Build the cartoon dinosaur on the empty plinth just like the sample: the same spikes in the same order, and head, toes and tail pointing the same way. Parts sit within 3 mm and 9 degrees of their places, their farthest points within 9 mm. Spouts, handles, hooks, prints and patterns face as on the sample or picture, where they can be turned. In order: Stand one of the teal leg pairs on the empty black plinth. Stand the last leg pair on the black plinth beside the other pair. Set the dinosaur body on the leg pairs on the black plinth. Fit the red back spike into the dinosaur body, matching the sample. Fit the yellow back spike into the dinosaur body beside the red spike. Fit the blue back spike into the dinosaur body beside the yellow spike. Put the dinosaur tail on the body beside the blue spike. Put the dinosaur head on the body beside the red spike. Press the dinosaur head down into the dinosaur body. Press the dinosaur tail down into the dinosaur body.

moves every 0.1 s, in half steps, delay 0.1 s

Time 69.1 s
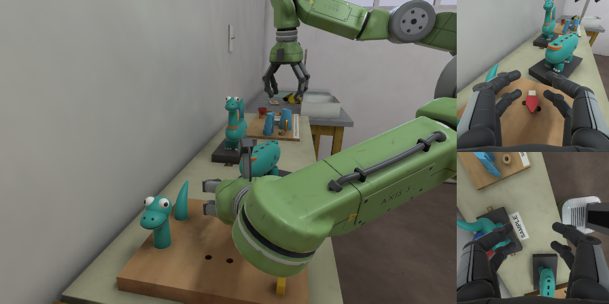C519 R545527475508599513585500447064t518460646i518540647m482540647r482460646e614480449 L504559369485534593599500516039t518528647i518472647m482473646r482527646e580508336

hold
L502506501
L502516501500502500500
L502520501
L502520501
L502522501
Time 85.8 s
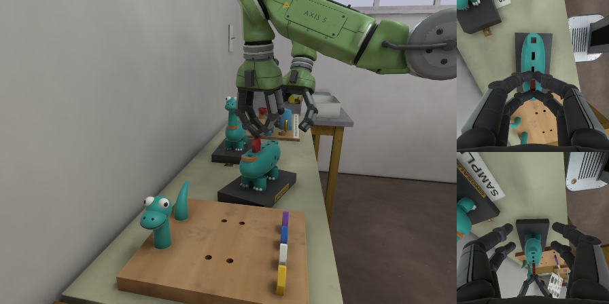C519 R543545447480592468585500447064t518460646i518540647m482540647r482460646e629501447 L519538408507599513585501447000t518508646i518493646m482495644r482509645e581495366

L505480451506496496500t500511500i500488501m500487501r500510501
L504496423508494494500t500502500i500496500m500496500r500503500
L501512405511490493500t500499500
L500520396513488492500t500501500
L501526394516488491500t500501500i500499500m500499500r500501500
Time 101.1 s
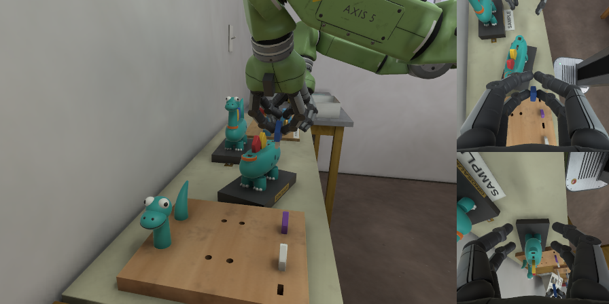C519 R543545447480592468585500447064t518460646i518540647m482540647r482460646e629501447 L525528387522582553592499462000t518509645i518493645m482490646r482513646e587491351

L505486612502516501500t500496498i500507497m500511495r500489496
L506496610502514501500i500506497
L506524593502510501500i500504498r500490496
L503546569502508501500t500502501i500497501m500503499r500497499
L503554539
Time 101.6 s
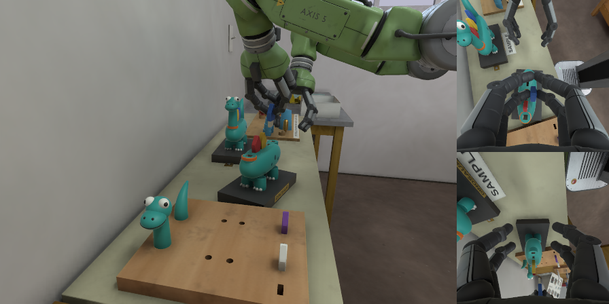C519 R543545447480592468585500447064t518460646i518540647m482540647r482460646e629502447 L526527415529582549586499449000t518508644i518495644m482490646r482512646e580492361

L502546518
L501528503t500497499i500503499m500508497r500492497
Lt500495498i500506497m500511495r500489495
Lt500496498
Li500504498r500490496
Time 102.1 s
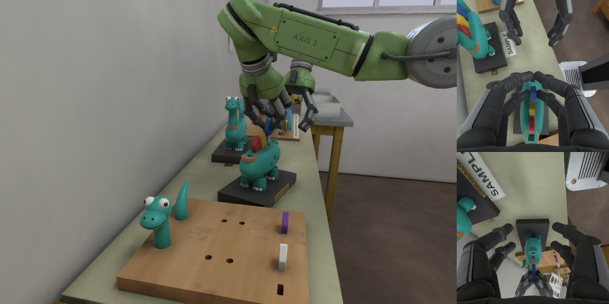C519 R543545447480592468585500447064t518460646i518540647m482540647r482460646e629502447 L526536420530582549585500448000t518508645i518494644m482490646r482512646e579498363

L502500501t500502501i500497501m500503499r500497499
L501506503498500499500
L501512503497498497500t500502501i500498501
L502514501t500498499i500504499m500508497r500492497
L503514499t500496498i500506498m500511496r500489496
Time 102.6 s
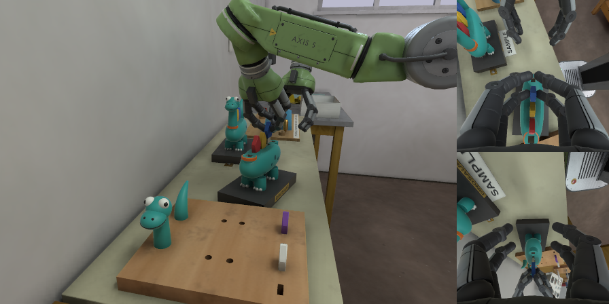C519 R543545447480592468585500447064t518460646i518540647m482540647r482460646e629502447 L526539421531582548586498449000t518509645i518493644m482489646r482512646e579498363

L502514501
L504516501
Lt500502501i500497501m500503499r500497499
L503508499
hold
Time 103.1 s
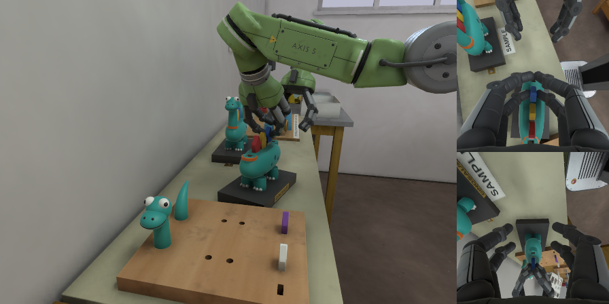C519 R544545447480592468585500447064t518460646i518540647m482540647r482460646e629502447 L526541421531582549586498449000t518509645i518493644m482490646r482512646e579500363

Lt500498499i500503499m500508497r500492497
Lt500496498i500506498m500510496r500489496
L503500499t500498499i500503499m500507497r500493497
L502496501497500501500t500504501i500495501m500500499r500499499
L503488503486500510500t500507502i500491503m500495501r500503501
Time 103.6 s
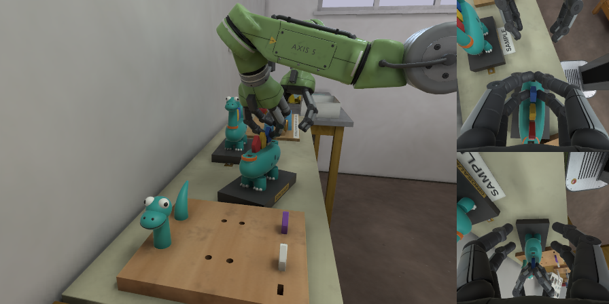C519 R543545447480592468585500447064t518460646i518540647m482540647r482460646e629502447 L526542421531582548586498449000t518508645i518494644m482490646r482512646e579500363

L506480506474502519500i500491502m500495501
L508474507469502523500m500496501r500502501
L511474506467502522500t500498500i500502500m500502500r500498500
L509474505467502522500t500495500m500505500r500495500
L507478505469502521500
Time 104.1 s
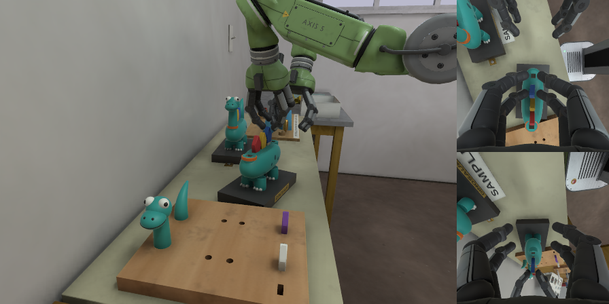C519 R543545447480592468585500447064t518460646i518540647m482540647r482460646e629502447 L527537422517595526585500448010t518513646i518487646m482486647r482514646e582497368

L503486503480502514500t500496500i500504500m500505500r500495500
L502496501t500496500i500504500m500505500r500495500
L503508497t500496500i500504500m500505500r500495500
L503516497501500498500t500496500i500504500m500504500r500496500
L501518496i500504500
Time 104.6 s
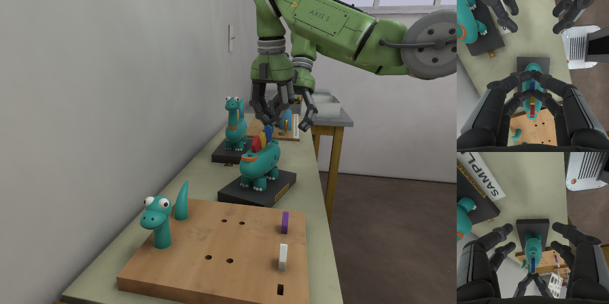C519 R543545447480592468585500447064t518460646i518540647m482540647r482460646e629502447 L527536422509599515585500447000t518506647i518492646m482493647r482507647e583495371

L504522495t500495498i500507497m500508497r500491496
L503522497t500493497i500510496m500510496r500488495
L503524497499500497500t500496498i500505498m500506498r500492497
L504528495i500505498
L506534494r500492497
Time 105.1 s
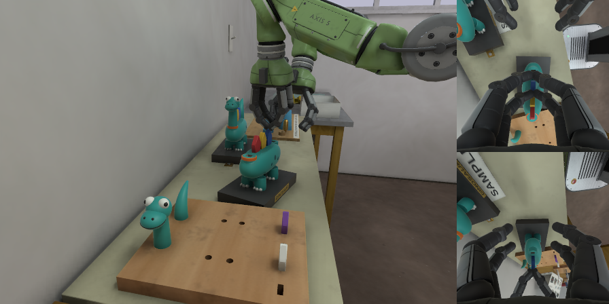C519 R544545447479592468585500447064t518460646i518540647m482540647r482460646e629502447 L527538422508599514585500447000t518505647i518493647m482496645r482507647e583496371

L506536496t500497498i500505498m500504499r500493497
hold
L503530497i500504498m500501501
hold
Lr500489496
